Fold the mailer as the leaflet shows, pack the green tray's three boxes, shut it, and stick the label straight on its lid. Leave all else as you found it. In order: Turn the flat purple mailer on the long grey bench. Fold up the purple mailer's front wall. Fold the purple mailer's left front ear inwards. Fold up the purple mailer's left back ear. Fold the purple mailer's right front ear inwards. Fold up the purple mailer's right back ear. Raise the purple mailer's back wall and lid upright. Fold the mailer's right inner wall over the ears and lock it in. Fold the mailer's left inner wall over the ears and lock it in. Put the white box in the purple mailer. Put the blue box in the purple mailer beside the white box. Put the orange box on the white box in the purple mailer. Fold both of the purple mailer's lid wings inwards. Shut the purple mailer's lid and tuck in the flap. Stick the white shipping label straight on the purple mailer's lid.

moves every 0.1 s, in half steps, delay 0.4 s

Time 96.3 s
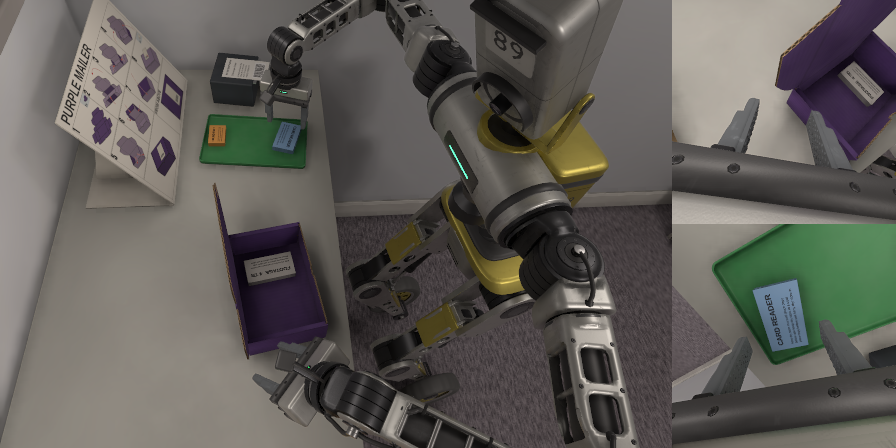C557 R486707457500600500402500520073e539644505 L489686303440569540556500583052e588644254

R500532500
R500518500
R500506500
hold
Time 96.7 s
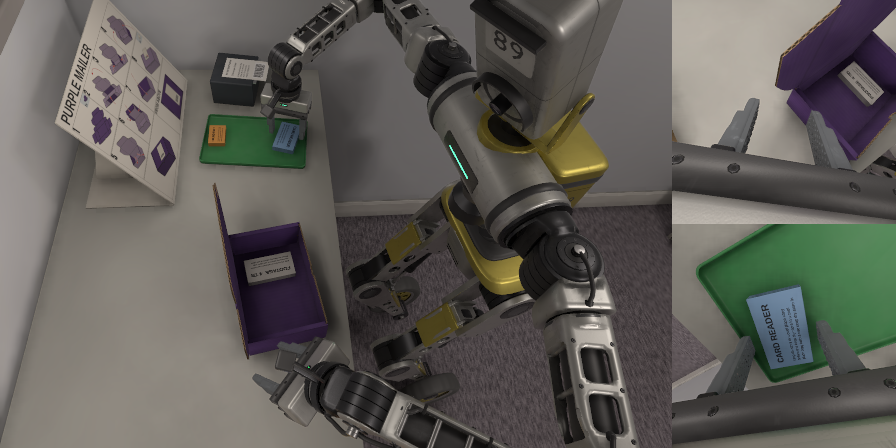C557 R486717457500600500402500520064e537644505 L489686303440569540556500583052e588644254

R500498500500500500497
R500500500500500500496
R500500500
R500500500500500500497
